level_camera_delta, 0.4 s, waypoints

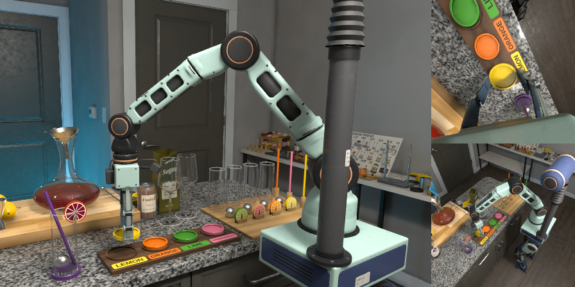R -234 389 941, 0 100 0, 33 0 -94, 71. Base. Camera 1397, 0 16 99, 100 -2 0

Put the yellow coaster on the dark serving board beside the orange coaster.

R488526494501500500497 B500500500
